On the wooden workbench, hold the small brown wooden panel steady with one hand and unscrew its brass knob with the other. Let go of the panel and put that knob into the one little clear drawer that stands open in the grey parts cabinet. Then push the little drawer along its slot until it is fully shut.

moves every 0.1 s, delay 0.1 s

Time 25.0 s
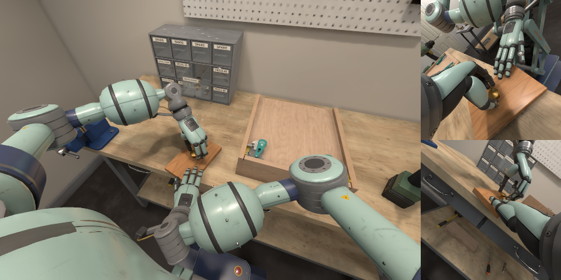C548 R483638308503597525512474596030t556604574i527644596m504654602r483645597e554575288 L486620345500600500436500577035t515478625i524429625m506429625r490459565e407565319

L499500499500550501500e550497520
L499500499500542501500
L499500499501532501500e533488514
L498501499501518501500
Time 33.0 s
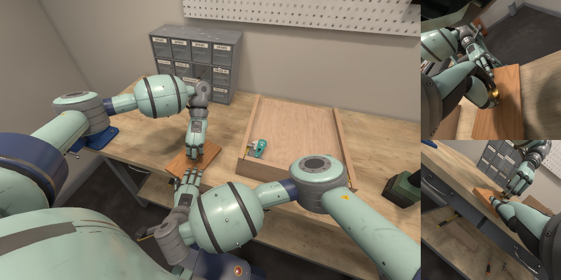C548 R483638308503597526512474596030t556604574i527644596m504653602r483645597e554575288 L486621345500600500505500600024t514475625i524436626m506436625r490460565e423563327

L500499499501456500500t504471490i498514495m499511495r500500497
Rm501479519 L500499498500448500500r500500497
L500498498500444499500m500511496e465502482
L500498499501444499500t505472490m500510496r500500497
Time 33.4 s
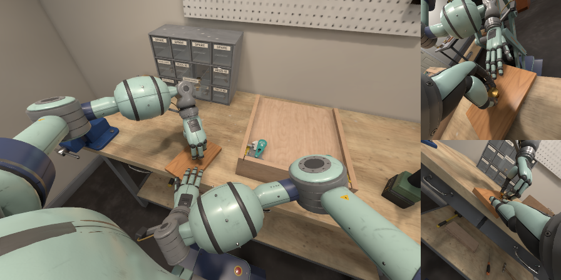C548 R483638308503597526512474596030t556604574i527644596m504653602r483645597e554575288 L487621345499600500447499585022t513474624i524436625m505437624r490460561e410563321

Rm501479518 L500498499501448499500t505473491i497513496
Rm501480518 L501498499500452499500t506474491i497512496m500509496r500499497e476494485
L501498499500456499500t506475492
L501498500501460499500t505476492m500508497r500499498
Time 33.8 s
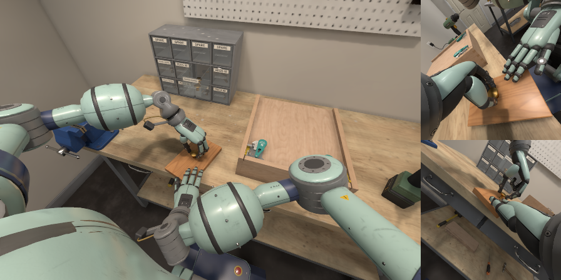C548 R483638308503597526512474596030t556604574i527644596m504654602r483645597e554575288 L487621345499600500403499525022t513474624i524436625m506437624r490459558e394560312

Rm501480517 L501498500501463499500r500499499e494507492
L500498500501464500500t504477493i498512497r500499499e499518492
L500498501501463500500r500499499e503527491
Rm501478518 L500498501501462500500r500499499e508533492
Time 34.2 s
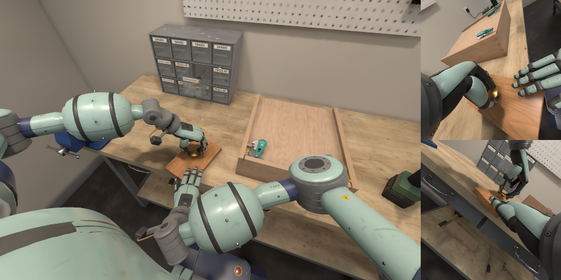C548 R483638308503597526512474596030t556604574i527644596m504654602r483645597e554575288 L487620345500600500404499471022t514474624i524436625m506437625r490458556e388561306

L500498501501459499500t504478493m500507497e515543491
L499499500501453500500t504479494i498511497m500506498e525552492
L498499500501451500500t504480494i499510497
L498499499501457500500
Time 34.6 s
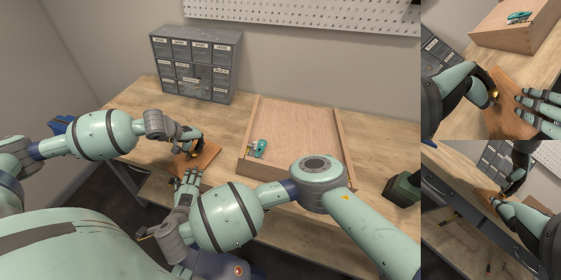C548 R483638309503597526512474596030t556604574i527644596m504653602r483645597e554575288 L486621346500600499438500422022t514474624i524436626m506437625r490457555e391577301

L499500499501468501500t503481495m500506498
L499500499501483501500
hold
L499499499500500501500t504482495
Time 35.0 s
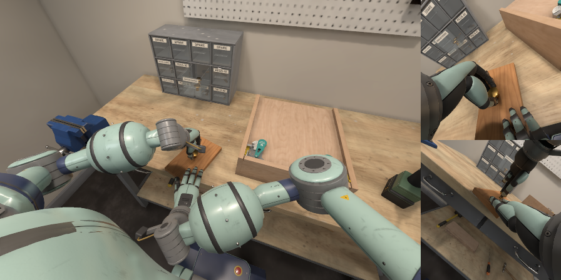C548 R483638308503597525512474596030t556604574i527644596m505653602r483645597e554575288 L486621345501600500480501402023t514474624i525436626m506437625r490457555e400587300

Lt503483496i498510497m500505498
hold
L500500500t502489498i498506498m500503499
L500500500500501500500t500498500i500501500m500501500
Rm501479519 L499500500500506500500t500500499i500499500m500499500
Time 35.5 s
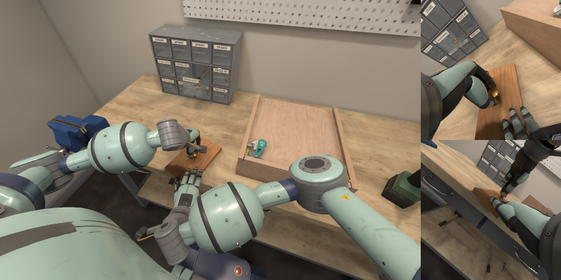C548 R483638308503597526512474596030t556604574i527644596m504653602r483645597e554575288 L486621345500600500480500402023t514474625i525436626m506436625r490457555e400587301

L499500500500515500500t500500499
L500500500500527500500t500500499i500499500m500499500
L500499501499540500500t500501500i500499500m500498500
Rm501480518 L500499501499547500500t500503500i500496500m500495500e483469507
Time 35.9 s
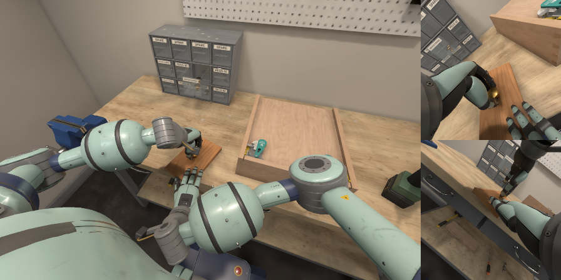C548 R483638308503597525512474596030t556604574i527644596m504654602r483645597e554575288 L486621346500600500459500409027t514476624i525434626m506435625r490457555e395583300

L500499500500546500500t500505500i500493499m500493499r500502504
L501499499500543499500t501503500i499495499m500495500r500503506e499471517
Rm501480517 L501499499499541499500t501500500r500503507e504471521
L500499500500539499500t501498500i499500500r500501506
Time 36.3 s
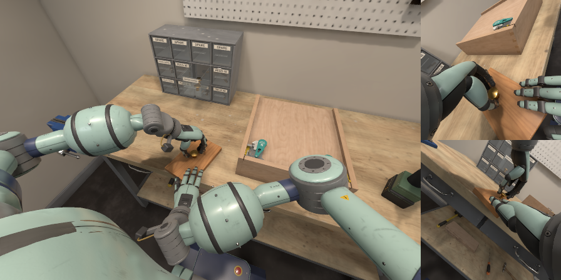C548 R483638308503597525512474596030t556604574i527644596m504654601r483645597e554575288 L487621345499600500412499453036t514480624i525428625m506429625r490459559e388569303

L500499498500538500500t500498500r500500505
Rm501478518 L500500497499539500500
L500500498499542500500
L500500498499545500500
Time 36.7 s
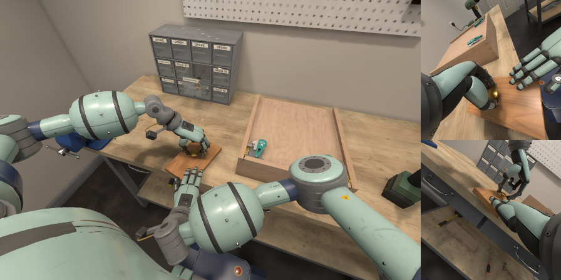C548 R483638308503597525512474596030t556604574i527644596m504654602r483645597e554575288 L487620345500600500400500507035t515478624i524428625m506428625r490460565e392565308

L500499498500549500500e543508528
L500499498500552500500
L499500499500553500500
L499500499500552500500
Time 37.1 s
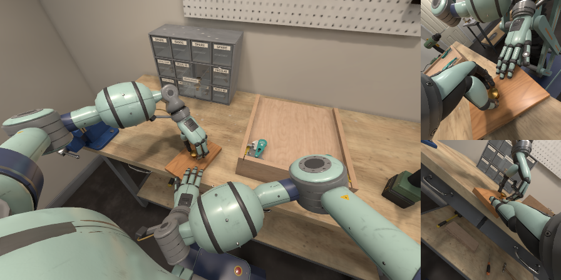C548 R483638308503597526512474596030t556604574i527644596m504653602r483645597e554575288 L487620345500600500428500569035t515478624i524428625m506428625r490460566e405567317

L499500498500552501500e552497523
L499500498500548501500e547490521
Rm501479518 L499500499501539501500e537482518
L499500500501525501500e528482514
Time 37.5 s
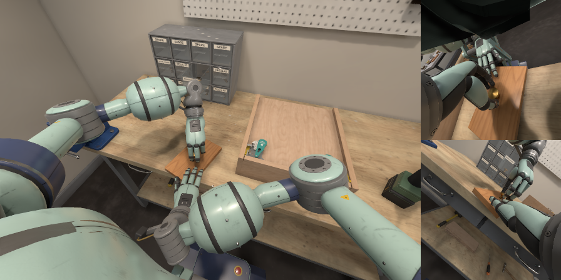C548 R483638308503597526512474596030t556604574i527644596m504653602r483645597e554575288 L487621344501600500493500600035t515478624i524428625m506428625r490460566e421566325

L499499500500511501500
hold
hold
hold
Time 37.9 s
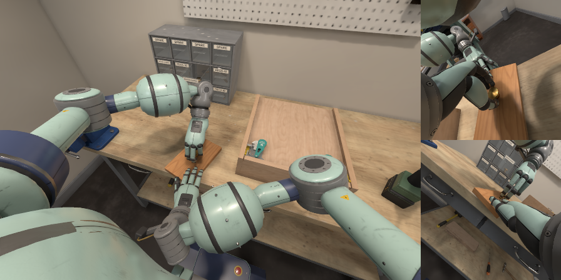C548 R483638308503597525512474596030t556604574i527644596m504653602r483645597e554575288 L487621345500600500516500599035t515478624i524428625m506428625r490460566e425561328

L499500499501499500500t500497500i500503500m500504500
L499500499501498500500t500493500i500505500m500505500
L499500499500497500500t500495500i500505500m500505500
Rm500479519 L499500499500496500500t500501500i500505500m500505500
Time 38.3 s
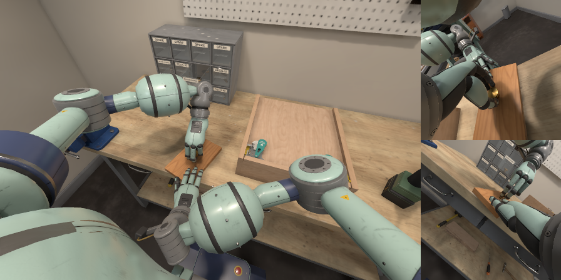C548 R483638308503597525512474596030t556604574i527644596m505653602r483645597e554575288 L486621345500600501514499599029t515476625i524432625m506432625r490460566e425561328

L499500499500494500500i500505500m500505500
L499500499500489500500t501494499i500502499m500502499
L499499499500478499500t502482496i499505498m500505497r500500498
L500499500500467499500t503472492i498509497m500509496r500500497
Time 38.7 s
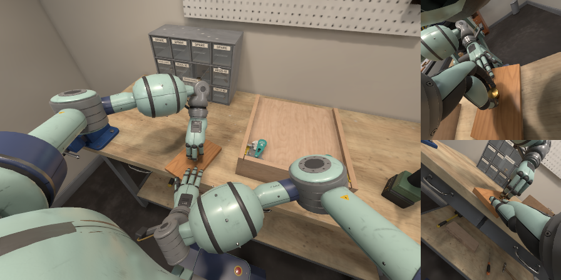C548 R483638308503597525512474596030t556604574i527644596m504654602r483645597e554575288 L486621345500600500501500600026t514476624i524435625m506436625r490460566e423561327

L499500499500456500500t504471490i498511496m500510495e477502491
L499499498500448500500i498513496m500511495r500500497
Rm501479518 L500499498500444499500m500511496r500500497
L500499498500444499500
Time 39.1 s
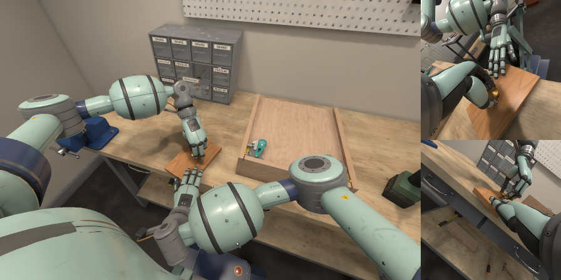C548 R483638308503597526512474596030t556604574i527644596m504654602r483645597e554575288 L487621345499600500439499579022t514473624i523435625m506437624r490460562e410561322

L500499498500447499500r500500497e470495482
L501499498501452499500
L501498499501456500500r500499497
L501498499500460499500
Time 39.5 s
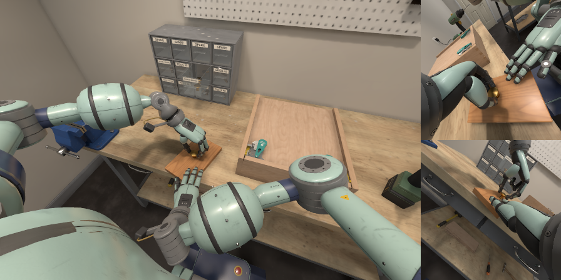C548 R483638308503597526512474596030t556604574i527644596m504653602r483645597e554575288 L487621345499600501402499518022t514473624i523435625m506437625r490460559e394559312

Rm501479517 L501499500500463499500
L501499500500465500500r500499499e498513494
L500498500501464500500e502524493
L500498500501463500500e506531493
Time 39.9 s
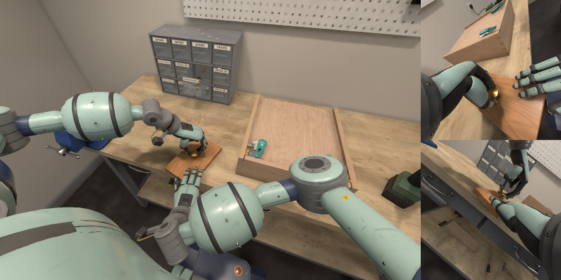C548 R483638308503597526512474596030t556604574i527644596m504653602r483645597e554575288 L487621346499600499406499466022t514473624i524435625m506437625r490458557e388559307

Rm502479518 L500499500501461500500t504473491m499510496r500499499e512539493
L500499500501455499500e522551492
L499499500501451499500e531553495
L499500499501455500500
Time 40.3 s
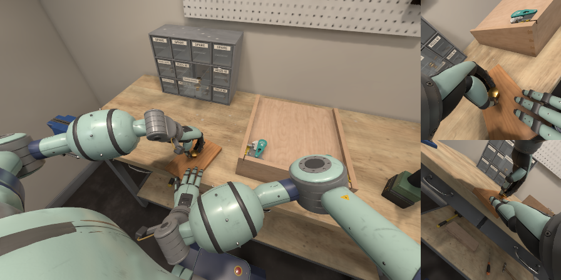C548 R483638309503597525512474596030t556604574i527644596m504653601r483645597e554575288 L486621346500600499442500419022t514473624i523435625m505437625r490457556e390573302

L499500499501465501500
L500500500501481501500
L500500500501493500500
Rm501478519 Lt504474491i499512496m500508496
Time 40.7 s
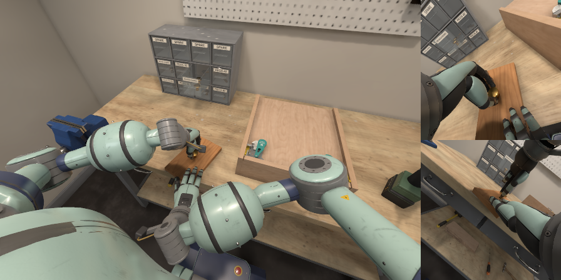C548 R483638309503597525512474596030t556604574i527644596m505653602r483645597e554575288 L486621345500600500479500402022t514473624i523435625m505437625r490457556e399585302

hold
Lt504478493i499510497m501507497
L500500500
Lt502489498i499505499m500503499
L500500500500501500500t499500500i499500500m499500500
L500500499500503500500i500499500m499500500
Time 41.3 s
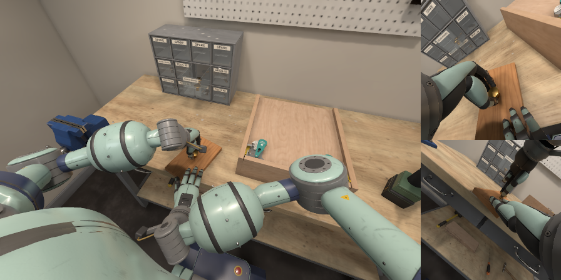C548 R483638309503597525513474596030t556604574i527644596m504653602r483645597e554575288 L486621346500600501479501402023t515474624i525435625m506437625r490457556e400585302

L499500499500504500500t500500499m500499500
L499500500500511500500t500500499i500499500
L500499500499522500500t500501500i500499500m500498500
L500499500499534500500t500505500i500495500m500494500r500500501
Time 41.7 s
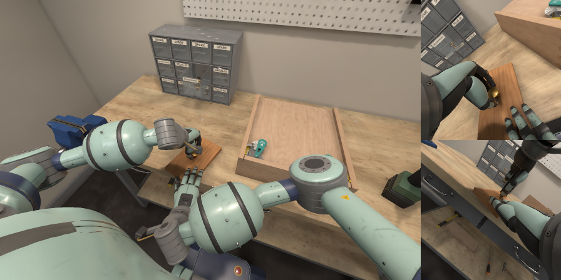C548 R483638308503597526512474596030t556604574i527644596m505653602r483645597e554575288 L486621345500600500467500406026t514476624i524433625m505435625r490457556e397584301

L500499500500543500500t501504500i500495500m500493500r500501505e484473504
L500499501500545500500t501502500i499497500m501495500e488466511
L500499500500541499500r500501505e495464516
L500499500500538499500t500499500r500501505
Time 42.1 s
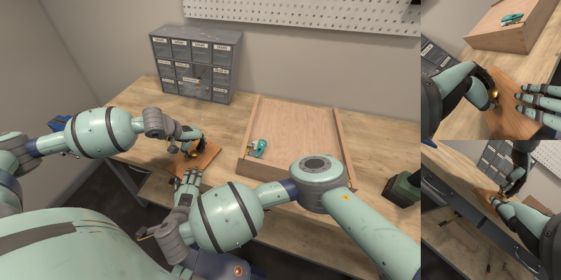C548 R483638309503597525512474596030t556604574i527644596m504653602r483645597e554575288 L486620346499600500420499440035t515479624i524428625m506429625r490458560e389572302

L500500499500537500500r500501505e509485517
L500500498499537500500
L500499498499537500500
L501499497499539500500
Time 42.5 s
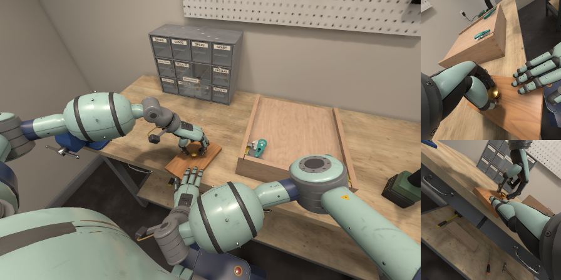C548 R483638308503597526512474596030t556604574i527644596m505654602r483645597e554575288 L486620345499600500401500489035t515478624i523429625m506429625r490459565e389562306

Rm501478519 L500500497500543500500
L500500498500546500500
L500500499499549500500
L500500499499551500500e549506528
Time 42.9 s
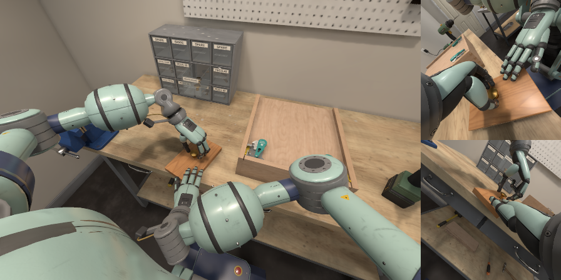C548 R483638308503597526512474596030t556604574i527644596m504653602r483645597e554575288 L487620345500600500413499550035t515478624i523429625m506429625r490459566e398565313

Rm501478519 L499500499500552500500
L499499499500552500500
L499500498500551501500
L499500498500545501500e545495518
